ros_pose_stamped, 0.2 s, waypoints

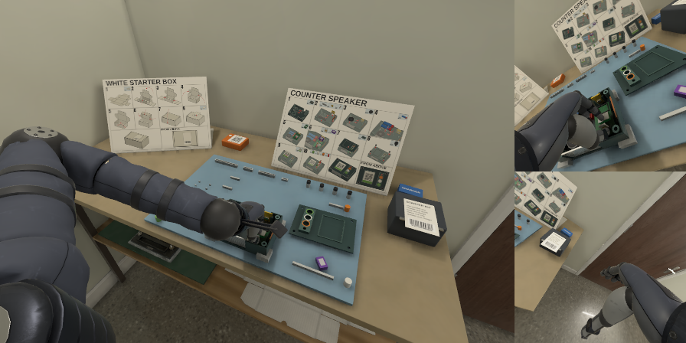R 500 -304 312, 0 0 -100, 100 0 0, 96, tips 15 -12 123, 21 106 124, 4 106 125, -13 107 122, -28 104 102. L 460 266 52, 12 -5 -99, -96 -28 -10, 7, tips 16 -32 124, 16 -64 126, 6 -44 67, -10 -42 60, -22 -40 55. Base. Head 33 37. Camera 123 47 559, 67 43 -60, 54 -84 0
right_pose: {position: {x: 0.5003, y: -0.3045, z: 0.3118}, orientation: {x: -0.707, y: -0.707, z: 0.000, w: 0.000}}
right_gripper: {position: 0.0960}
right_thumb: {thumb_x: 0.0149, thumb_y: -0.0120, thumb_z: 0.1231}
right_index: {index_x: 0.0211, index_y: 0.1056, index_z: 0.1242}
right_middle: {middle_x: 0.0039, middle_y: 0.1063, middle_z: 0.1253}
right_ring: {ring_x: -0.0125, ring_y: 0.1067, ring_z: 0.1216}
right_little: {little_x: -0.0281, little_y: 0.1044, little_z: 0.1022}
left_pose: {position: {x: 0.4597, y: 0.2656, z: 0.0519}, orientation: {x: -0.796, y: 0.602, z: -0.064, w: 0.015}}
left_gripper: {position: 0.0071}
left_thumb: {thumb_x: 0.0159, thumb_y: -0.0319, thumb_z: 0.1243}
left_index: {index_x: 0.0155, index_y: -0.0640, index_z: 0.1259}
left_middle: {middle_x: 0.0063, middle_y: -0.0439, middle_z: 0.0675}
left_ring: {ring_x: -0.0098, ring_y: -0.0421, ring_z: 0.0603}
left_little: {little_x: -0.0218, little_y: -0.0405, little_z: 0.0547}
base: {forward: 0.0000, left: 0.0000, turn_left: 0.000}
head: {pan: 0.575, tilt: 0.645}

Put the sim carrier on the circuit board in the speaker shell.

right_pose: {position: {x: 0.5001, y: -0.3045, z: 0.3118}, orientation: {x: -0.707, y: -0.707, z: 0.000, w: 0.000}}
left_pose: {position: {x: 0.4588, y: 0.2657, z: 0.0534}, orientation: {x: -0.796, y: 0.602, z: -0.064, w: 0.015}}
left_gripper: {position: 0.0061}
left_thumb: {thumb_x: 0.0154, thumb_y: -0.0315, thumb_z: 0.1244}
left_index: {index_x: 0.0151, index_y: -0.0622, index_z: 0.1256}
left_middle: {middle_x: 0.0063, middle_y: -0.0436, middle_z: 0.0719}
left_ring: {ring_x: -0.0099, ring_y: -0.0396, ring_z: 0.0642}
left_little: {little_x: -0.0208, little_y: -0.0389, little_z: 0.0579}
head: {pan: 0.573, tilt: 0.645}
